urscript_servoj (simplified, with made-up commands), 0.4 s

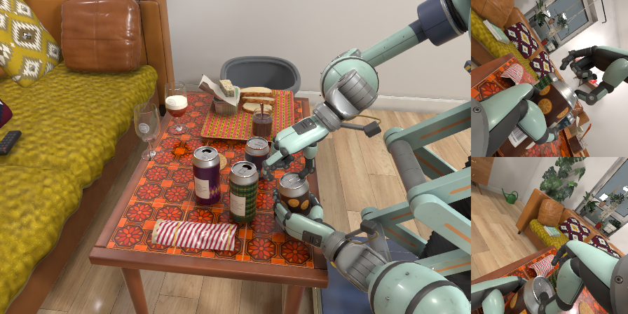R joints 46 19 -72 118 12 -85 56, 463 56 162, 15 4 -99, 90 41 16, 39, tips 16 10 113, 15 83 115, 6 44 74, -10 40 66. L joints 23 41 -78 97 71 31 58, 430 17 85, 13 -99 2, -99 -13 3, 40, tips 16 -26 124, 19 -94 125, 5 -69 125, -12 -77 121. Torso joints 174. Camera 508 632 641, 8 -80 -60, -99 -11 1
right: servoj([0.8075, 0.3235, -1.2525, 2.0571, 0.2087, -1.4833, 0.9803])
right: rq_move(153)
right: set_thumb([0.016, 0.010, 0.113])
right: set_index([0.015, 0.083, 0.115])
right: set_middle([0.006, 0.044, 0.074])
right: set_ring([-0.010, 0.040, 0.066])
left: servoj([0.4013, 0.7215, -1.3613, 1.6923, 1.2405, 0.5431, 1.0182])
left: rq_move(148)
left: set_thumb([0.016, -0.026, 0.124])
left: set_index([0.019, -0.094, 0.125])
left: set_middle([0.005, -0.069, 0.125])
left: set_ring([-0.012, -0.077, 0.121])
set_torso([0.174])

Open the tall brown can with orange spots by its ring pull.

right: servoj([0.7992, 0.3339, -1.2586, 2.0675, 0.1594, -1.4523, 0.9873])
right: rq_move(174)
right: set_thumb([0.015, 0.017, 0.111])
right: set_ring([-0.010, 0.039, 0.066])
left: servoj([0.3903, 0.7173, -1.3530, 1.7002, 1.2428, 0.5430, 0.9806])
left: rq_move(189)
left: set_thumb([0.012, -0.034, 0.122])
left: set_index([0.022, -0.085, 0.126])
left: set_middle([0.005, -0.065, 0.124])
left: set_ring([-0.012, -0.078, 0.121])
